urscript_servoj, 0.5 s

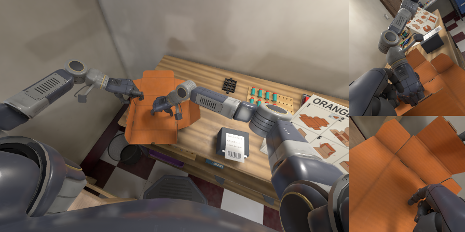R joints 9 60 -87 68 82 -48 -45, 466 112 16, 11 2 -99, -7 100 1, 60, tips 14 -6 124, 14 95 125, 6 44 73, -10 41 64, -21 40 58. L joints 70 76 -97 83 133 -68 -85, 445 219 140, 3 -32 -95, -10 94 -33, 30, tips 16 -16 107, 16 -78 107, 6 -43 74, -10 -40 66, -21 -39 60. Torso joints 606. Base. Head 6 59. Camera 96 8 632, 51 5 -86, 10 -99 0
servoj([0.1603, 1.0489, -1.5197, 1.1841, 1.4305, -0.8442, -0.7861]) # right
rq_move(97) # right
set_thumb([0.014, -0.006, 0.124]) # right
set_index([0.014, 0.095, 0.125]) # right
set_middle([0.006, 0.044, 0.073]) # right
set_ring([-0.010, 0.041, 0.064]) # right
set_little([-0.021, 0.040, 0.058]) # right
servoj([1.2198, 1.3266, -1.6873, 1.4541, 2.3256, -1.1907, -1.4785]) # left
rq_move(176) # left
set_thumb([0.016, -0.016, 0.107]) # left
set_index([0.016, -0.078, 0.107]) # left
set_middle([0.006, -0.043, 0.074]) # left
set_ring([-0.010, -0.040, 0.066]) # left
set_little([-0.021, -0.039, 0.060]) # left
set_torso([0.606])
set_base([0.000, 0.000, 0.0000])
set_head([0.1004, 1.0321])

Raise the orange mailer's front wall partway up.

servoj([0.1565, 1.0234, -1.5236, 1.1470, 1.4405, -0.8332, -0.8318]) # right
rq_move(107) # right
set_thumb([0.015, -0.002, 0.125]) # right
set_index([0.015, 0.094, 0.125]) # right
set_little([-0.021, 0.040, 0.059]) # right
servoj([1.4710, 1.3851, -1.7216, 1.7959, 2.3131, -1.1267, -1.3836]) # left
rq_move(178) # left
set_index([0.016, -0.078, 0.108]) # left
set_middle([0.006, -0.043, 0.075]) # left
set_ring([-0.010, -0.040, 0.067]) # left
set_little([-0.021, -0.039, 0.059]) # left
set_torso([0.605])
set_base([0.000, 0.000, 0.0001])
